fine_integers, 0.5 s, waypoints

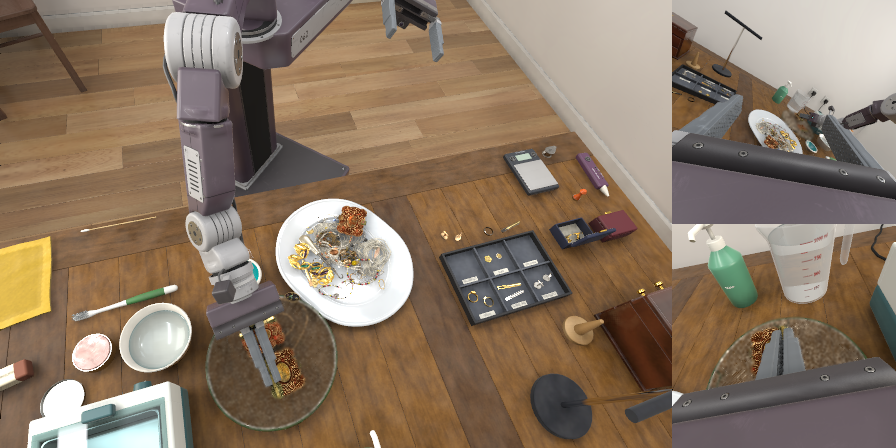R 450 -719 69, 69 -50 -53, -59 -81 0, 3. L 385 -51 271, 47 -88 -7, -80 -45 39, 110. Camera 538 -773 732, -17 47 -86, 88 47 9
45000,-71946,6912,23875,-7722,13283,321,38471,-5120,27075,16961,-6081,12372,11000

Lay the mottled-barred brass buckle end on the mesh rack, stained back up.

45072,-71938,5174,23890,-7726,13285,15,38480,-5175,27067,16949,-6083,12381,11000
